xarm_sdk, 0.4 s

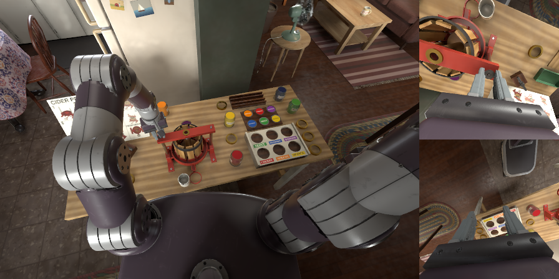R 209 -435 379, 0 1 -100, 0 100 1, 60. L 446 219 253, 0 0 -100, -35 94 0, 22. Base. Camera 8 -2 967, 50 0 -87, -1 -100 0
right.set_servo_cartesian([209.2, -435.0, 379.3, 179.7, 0.2, -180.0])
right.set_gripper_position(542)
left.set_servo_cartesian([445.8, 218.6, 252.9, 179.8, 0.0, -159.3])
left.set_gripper_position(201)
base.move(0.0, 0.0, 0.0)

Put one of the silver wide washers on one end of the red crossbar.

right.set_servo_cartesian([209.6, -434.9, 379.3, 179.7, 0.2, -180.0])
left.set_servo_cartesian([446.0, 219.3, 246.1, 179.8, 0.2, -159.3])
left.set_gripper_position(2)
